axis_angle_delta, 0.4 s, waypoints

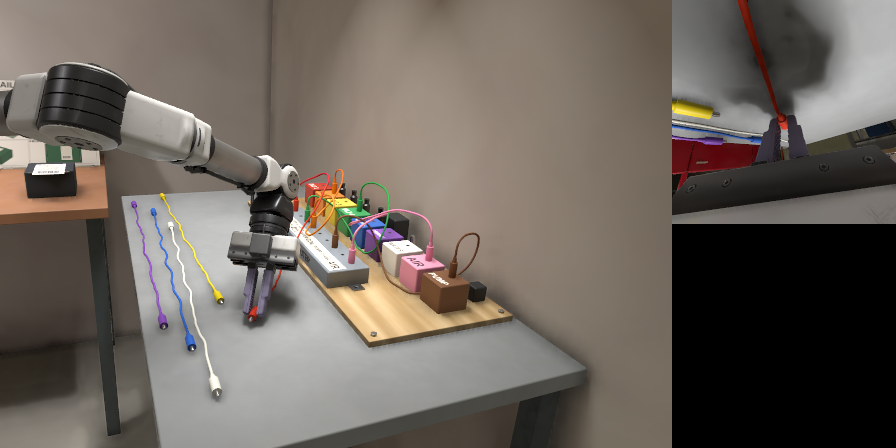R 750 -54 24, -9 -63 -77, 99 -14 0, 12. Base. Camera 839 -816 443, 4 94 -33, 100 -2 6

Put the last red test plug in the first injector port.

position: -4.6 7.9 12.8; rotation: 0.70 -0.56 -0.45 12.4; gripper: 0.0
